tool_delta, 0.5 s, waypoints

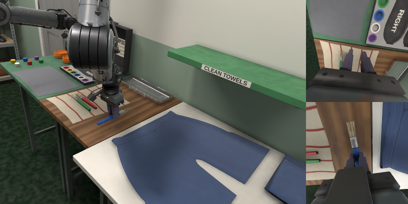R -109 546 819, 10 99 12, 78 0 -63, 16. L -367 457 1149, 0 100 0, 70 0 71, 26. Base. Camera 1426, 6 49 87, 99 -12 0

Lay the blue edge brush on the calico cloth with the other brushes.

R519381486512500419484 L501500500500500500500 B500500500
